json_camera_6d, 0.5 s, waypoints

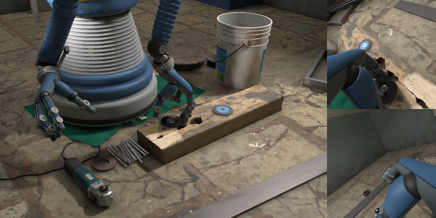R -318 32 1370, 73 67 -11, -44 34 -83, 154, tips 26 -17 196, 37 167 199, 7 168 200, -22 168 194. L 33 23 1676, -28 88 38, -88 -8 -47, 116, tips 27 -4 198, 42 -146 200, 11 -146 199, -19 -64 107. Camera 976, 1 -87 -49
{"right": {"position": [-0.318, 0.032, 1.370], "rotation": [0.516, -0.658, -0.549, -0.443, 0.343, -0.828], "gripper": 0.154, "thumb": [0.026, -0.017, 0.196], "index": [0.037, 0.167, 0.199], "middle": [0.007, 0.168, 0.200], "ring": [-0.022, 0.168, 0.194]}, "left": {"position": [0.033, 0.023, 1.676], "rotation": [0.382, 0.461, -0.801, -0.881, -0.081, -0.466], "gripper": 0.116, "thumb": [0.027, -0.004, 0.198], "index": [0.042, -0.146, 0.200], "middle": [0.011, -0.146, 0.199], "ring": [-0.019, -0.064, 0.107]}}

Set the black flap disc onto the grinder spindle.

{"right": {"position": [-0.318, 0.032, 1.370], "rotation": [0.515, -0.659, -0.548, -0.443, 0.342, -0.829], "gripper": 0.154, "thumb": [0.026, -0.017, 0.196], "index": [0.037, 0.167, 0.199], "middle": [0.007, 0.168, 0.200], "ring": [-0.022, 0.168, 0.194]}, "left": {"position": [-0.063, 0.041, 1.641], "rotation": [0.381, 0.458, -0.803, -0.879, -0.091, -0.469], "gripper": 0.116, "thumb": [0.027, -0.004, 0.198], "index": [0.042, -0.146, 0.200], "middle": [0.011, -0.146, 0.199], "ring": [-0.019, -0.064, 0.107]}}
